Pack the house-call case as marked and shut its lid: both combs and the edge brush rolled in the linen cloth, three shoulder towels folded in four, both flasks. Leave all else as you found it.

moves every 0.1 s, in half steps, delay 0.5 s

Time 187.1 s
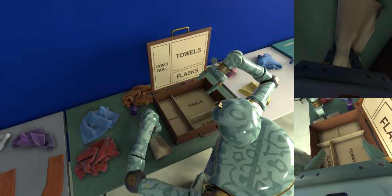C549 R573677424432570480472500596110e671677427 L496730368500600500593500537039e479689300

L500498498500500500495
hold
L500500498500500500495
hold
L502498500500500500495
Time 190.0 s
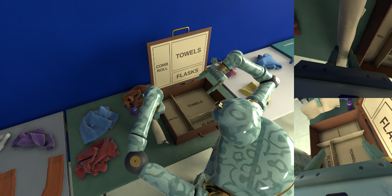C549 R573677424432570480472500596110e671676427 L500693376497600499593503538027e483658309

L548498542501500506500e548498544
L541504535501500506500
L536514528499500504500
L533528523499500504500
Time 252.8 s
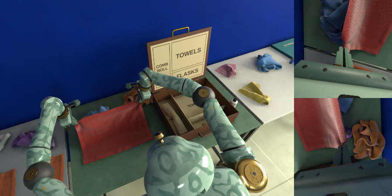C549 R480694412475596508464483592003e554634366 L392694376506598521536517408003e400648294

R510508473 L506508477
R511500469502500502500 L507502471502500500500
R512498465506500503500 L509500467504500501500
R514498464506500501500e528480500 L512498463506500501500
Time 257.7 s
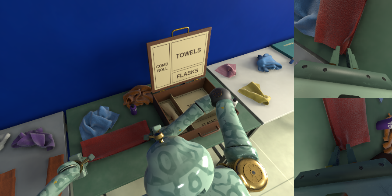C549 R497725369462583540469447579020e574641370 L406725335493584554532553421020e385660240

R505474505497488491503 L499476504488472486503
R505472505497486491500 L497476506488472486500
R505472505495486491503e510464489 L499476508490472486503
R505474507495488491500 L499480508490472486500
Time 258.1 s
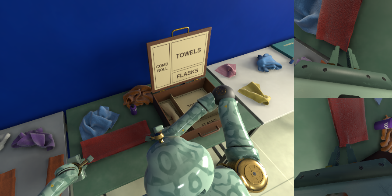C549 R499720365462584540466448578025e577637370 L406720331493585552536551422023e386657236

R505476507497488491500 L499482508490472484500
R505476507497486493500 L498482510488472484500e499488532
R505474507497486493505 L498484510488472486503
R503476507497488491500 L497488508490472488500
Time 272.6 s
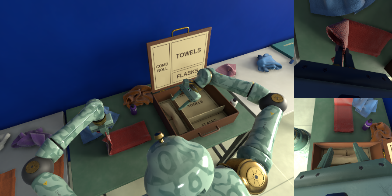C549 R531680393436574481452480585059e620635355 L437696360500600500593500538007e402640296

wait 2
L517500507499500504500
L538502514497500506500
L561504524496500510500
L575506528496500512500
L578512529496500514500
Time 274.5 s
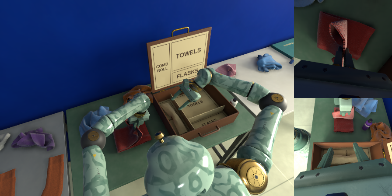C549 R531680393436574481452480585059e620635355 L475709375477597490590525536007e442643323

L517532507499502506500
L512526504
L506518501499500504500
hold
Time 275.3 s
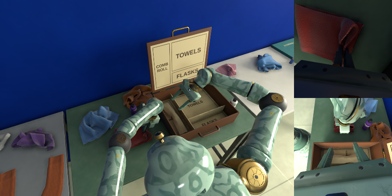C549 R531680393436574481452480585059e620635355 L485724379469594487587534535007e465656326

L502500500500500500505
L504500501
L506500501500500500505
R500498498
L504498501
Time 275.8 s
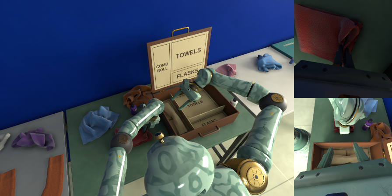C549 R531680393436574481452480585059e620635355 L486725379468594487587534535007e467657326

hold
hold
hold
L512498502503500496500
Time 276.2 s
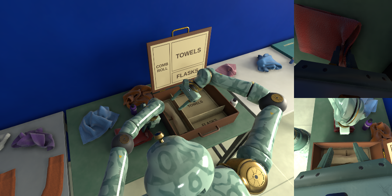C549 R531680393436574481452480585059e620635355 L486725380468594487587534535018e468657326

L525498508503500494500
L533496511503500492500e529524495
L529492509503500492503e515534494
L514488504504500490500e484520499
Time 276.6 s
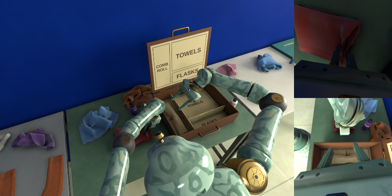C549 R531680393436574481452480585059e620635355 L487725380468594487587534535018e469658326

L504480501506500489508
L491460491506500485500
L481444479506500485505
L470440471506500485500
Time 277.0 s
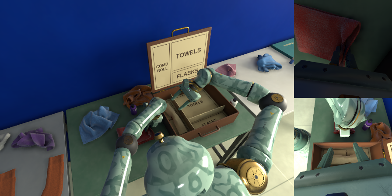C549 R531680393436574481452480585059e620635355 L491724382472595488588531535018e473660325

L465446468504500485503
L459452465504500486500
L453456464502500488503
L445460461502500488500
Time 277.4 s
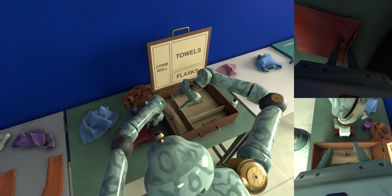C549 R531680393436574481452480585059e620635355 L493720381480598492591522536027e464661326

L442466458502498488500
L447474463502498490500
L462482474501500494500
L480490485
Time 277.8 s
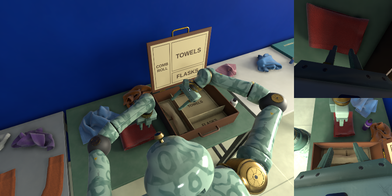C549 R531680393436574481452480585059e620635355 L486708375490600497592510537035e442656323

L493496495498500500503
L498500498
hold
hold
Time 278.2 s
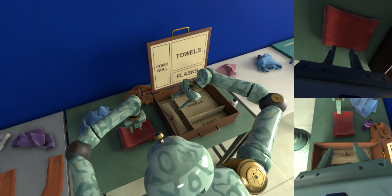C549 R531680393436574481452480585059e620635355 L474701367499600500593501538038e424653316

hold
R485500496498506498500 L487498494
R469502493495512493500 L469496489500500500503
R449504488492520487500 L450492482
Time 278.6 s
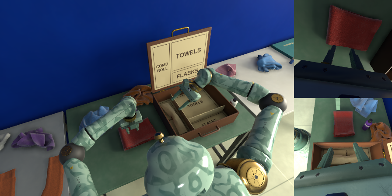C549 R531680393436574481452480585059e620635355 L471700365500600500593500538041e421652314

R438506484490524484500 L437490478e457504467
R434508483489526482500 L433490477
R434508483489528482497 L435490477500500500503
R436510484489528482500 L439490478
R440510484490528484500e433462514 L442490481
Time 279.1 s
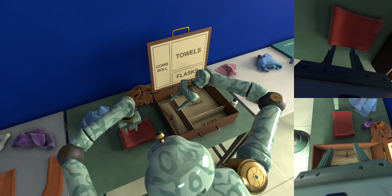C549 R528680392437575482455483588059e618634356 L468699364500600500593500537044e418652313

R442510485491528482500e431466511 L444490483
R444510483491528482500e430470509 L448490484500500500503
R448512484490528484500 L452490484
R450512482490528484500 L456490487500500502500
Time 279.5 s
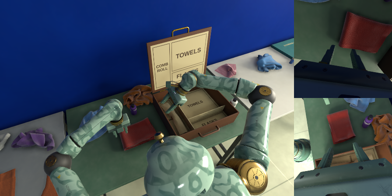C549 R514682389444582487471495596056e607628361 L455697360500600500593500538047e409653305

R454512485494530485500 L459492489502500502500
R456514487496530485500 L461492492504500503503
R456514485498532488500 L463490492506500503500
R458516485500532488500 L467490493506500503500
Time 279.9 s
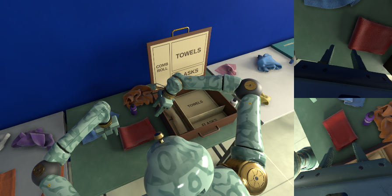C549 R501685386454588491491506599056e592622363 L443696356500600500593500537050e402652297

R460516485498530486500 L469490493506500503500
R460518485498530486500 L468492495506500503500e489508482
R462520486498532486500 L468492497
R462520486498532488500 L470490497504500501503
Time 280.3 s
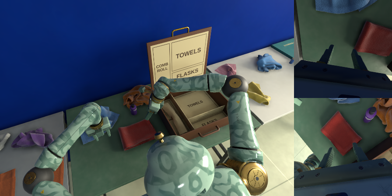C549 R491688383463593495514511598056e578617363 L433694354499600502593500537053e398651291

R464522486498530488500 L472490498506500503500
R464524486498530486500 L474490496506500503500
R466524486498532486500 L472490498506500503500
R466524486498532486500 L470490499506500503503
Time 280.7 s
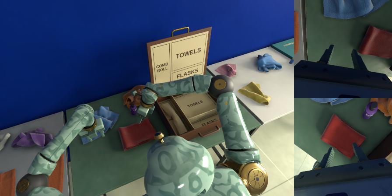C549 R482692380473596501538509592056e563614361 L426692353497600506593500537053e395652287

R466526484498530486500 L472492500506500503500
R466526484498530486500e436538480 L472490500506500501500
R468528485500530488500e444546483 L470490499506500501500e495500491
R468530485500530488500e446552481 L469490501506500503500e496504489
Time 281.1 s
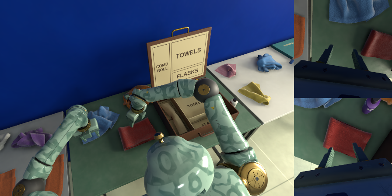C549 R474697377484599505559506581056e548616357 L420690352496599509593500537056e393652283

R468532485500526488500e445556477 L469490503
R470534485502522486500e446564473 L467490503504500503500
R470540485504520486500e446574469 L467490505
R470540485504518488500e451586466 L468490507504498501500
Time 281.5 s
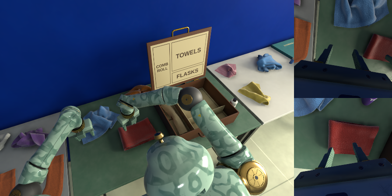C549 R466703374496600505576499565056e533622352 L413688352495599514593500537059e391653280

R476532486503512492500e469592477 L477490506
R491520494503508494500e487576490 L483492503504500503500
R500510502e499548496 L489494502
R502502502502502500500
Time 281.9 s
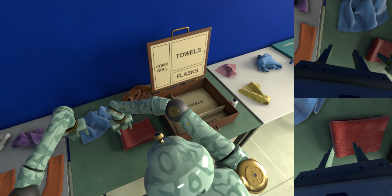C549 R459710371508600505587491548056e522634348 L406686353493598517593500537059e390653278

hold
hold
hold
R504508501
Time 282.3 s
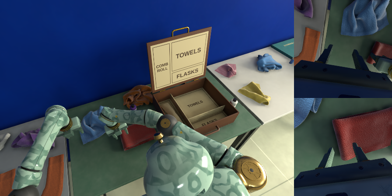C549 R454717369515599506591484539056e514652342 L401685354493598519593500537059e390653277

R508516501497500504497
R510524502497500506500
R510528502497500508500
R506528501
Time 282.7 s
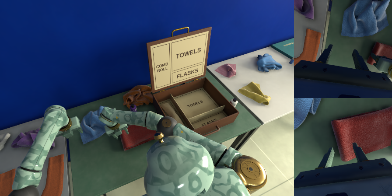C549 R455717369515599506591484538056e515654343 L400685354492598519593500537059e390653277

R504524501
R500520498
R500518498500500502500
R500512500
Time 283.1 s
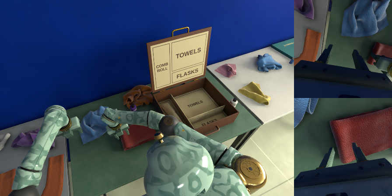C549 R456720369513599505591486538053e517656346 L400685355492598519593500537059e390653277

R502506500
hold
R500502500
hold
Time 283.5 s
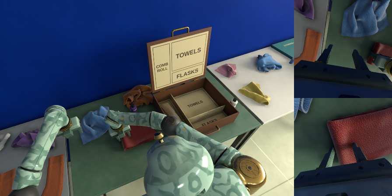C549 R457726369511599504592488538053e519659347 L400685354492598519593500537059e390653277

hold
R500506500500500498500
R498510500500502498500
R498510500
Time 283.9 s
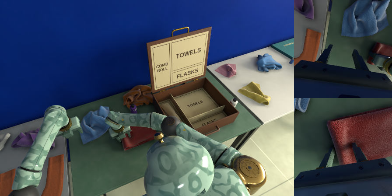C549 R457728369510599504592489538053e520660347 L400684354492598519593500537059e390653277

hold
hold
hold
R498506500500500502492
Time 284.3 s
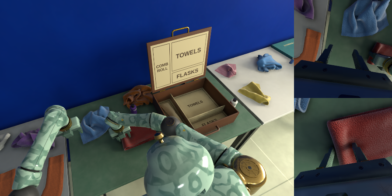C549 R457728369511599504592488538053e519660346 L400685354492598519593500537059e390653277

hold
hold
hold
R500506498500500502492
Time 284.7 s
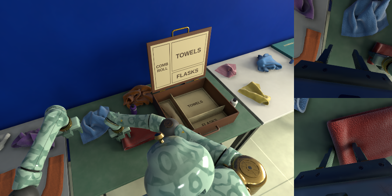C549 R456729369512599505592487537054e518661345 L400684354492598519593500537059e390653277

hold
hold
hold
R498508498498500500490
hold
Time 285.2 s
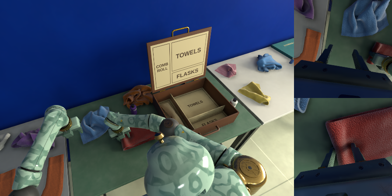C549 R456728369512599505592487537046e518661345 L400684354492598519593500537059e390653277

hold
hold
R500508498500500502492
hold
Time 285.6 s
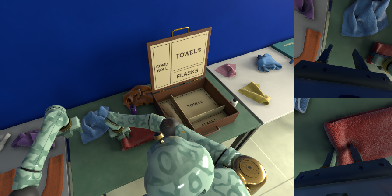C549 R456728369512599505592487537039e518661346 L400684354492598519593500537059e390653277

hold
hold
R500508498498500502490
hold
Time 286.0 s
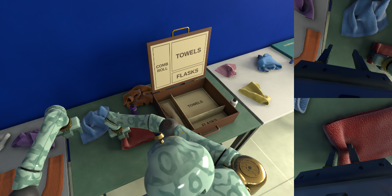C549 R456728369512599505592487537031e517661345 L400684354492598519593500537059e390653277

hold
hold
R498510498500500502490
hold
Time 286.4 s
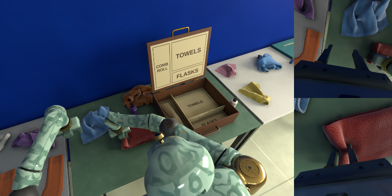C549 R456728369512599505592487537025e518660345 L400684354492598519593500537059e390653277

R498510498498498502491
R498510498498498502491
R498510498498500502492
hold
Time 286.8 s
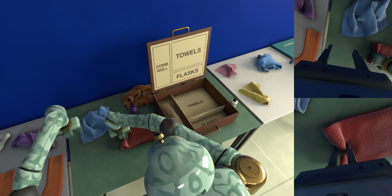C549 R456728369512599505592487537018e518660345 L400684354492598519593500537059e390653277

hold
hold
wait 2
R504500501500500500500
R508488503
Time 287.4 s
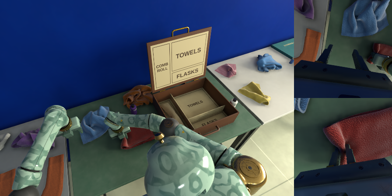C549 R456728369512599505592487537017e518660345 L400684354492598519593500537059e390653277

R517472507502500500500
R525458510504500501500
R529450511504500501500
R529448511
R529448511502500500500
R530446513504500501500
R536446514506500501500
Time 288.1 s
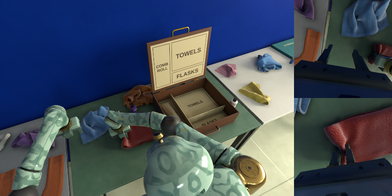C549 R458725370512599506592487537015e520658349 L400685354492598519593500537059e390653277

R539446512506500501500e545470525
R539444512506500503500
R540442515504500503500
R540444515504500501500
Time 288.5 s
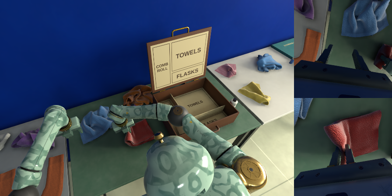C549 R464714373511599509592486537015e528650356 L400685354492598519593500537059e390653277

R540444515506500501500
R538444514506500501500
R538442514504500501500
R534438514504500501500
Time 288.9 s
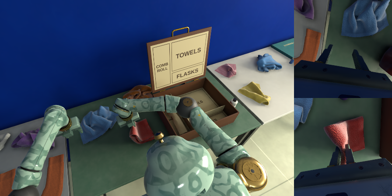C549 R472702376509599513592486536015e538643361 L400684355492598519593500537059e390653277

R533436511504500503500
R531436511504500503500
R530436513504500501500
R531438511504500501500
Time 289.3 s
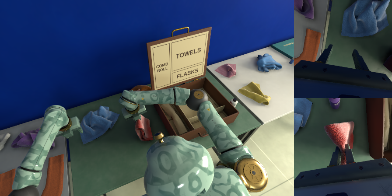C549 R480691379508598517592486536015e548635364 L400685354492598519593500537059e390653277

R533442511506500501500
R536446514506500501500
R538452516504500503500
R543458521504500503500
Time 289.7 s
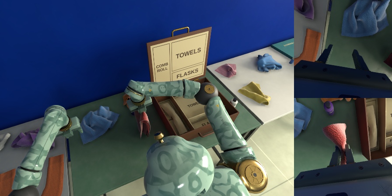C549 R487677382506598520593487535015e556626365 L400685354492598519593500537059e390653277

R549460524
R552462527504500501500
R554464531
R555470533504500501500
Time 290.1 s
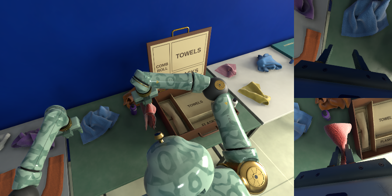C549 R494665385506597524593486535015e562619363 L400685354492598519593500537059e390653277

R557476533
R557486533504500501500
R557492533
R559496534
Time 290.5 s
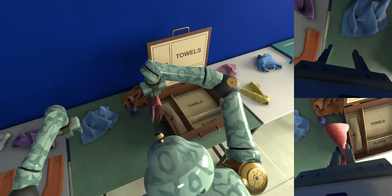C549 R504656391504596526593487534015e572614362 L400685355492598519593500537059e390653277

R557498533
R559498536
R561498536
R561500536
